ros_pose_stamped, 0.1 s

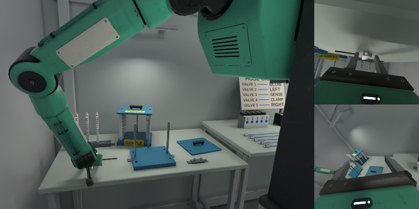R 354 -468 441, 82 56 -16, 49 -81 -32, 110. L 541 433 18, 79 -15 -59, 19 98 1, 48. Base. Camera -314 464 499, 90 -38 -22, -38 -92 3
right_pose: {position: {x: 0.3539, y: -0.4684, z: 0.4411}, orientation: {x: -0.755, y: -0.103, z: -0.580, w: 0.289}}
right_gripper: {position: 0.1100}
left_pose: {position: {x: 0.5414, y: 0.4325, z: 0.0182}, orientation: {x: 0.088, y: 0.888, z: -0.041, w: 0.450}}
left_gripper: {position: 0.0484}
base: {forward: 0.0000, left: 0.0000, turn_left: 0.000}

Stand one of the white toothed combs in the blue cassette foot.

right_pose: {position: {x: 0.3540, y: -0.4684, z: 0.4410}, orientation: {x: -0.755, y: -0.103, z: -0.580, w: 0.289}}
left_pose: {position: {x: 0.5409, y: 0.4331, z: 0.0182}, orientation: {x: 0.088, y: 0.888, z: -0.041, w: 0.450}}
left_gripper: {position: 0.0084}
base: {forward: 0.0000, left: -0.0001, turn_left: 0.000}
